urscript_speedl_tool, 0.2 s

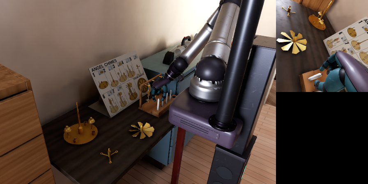R 125 637 1066, -1 100 0, -99 -1 -12, 15, tips 15 24 124, 15 66 126, 6 43 74, -10 40 66, -21 39 60. Base. Camera 740, 1 49 87, 100 -2 0

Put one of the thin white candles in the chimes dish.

speedl(in_tool([0.000, 0.001, 0.019, 0.00, 0.00, 0.00]), a=5)
rq_move(230)
set_thumb([0.000, 0.011, 0.000])
set_index([0.000, -0.021, 0.000])
set_middle([0.000, 0.000, 0.000])
set_ring([0.000, 0.000, 0.000])
set_little([0.000, 0.000, 0.000])
set_base([0.000, 0.000, 0.00])
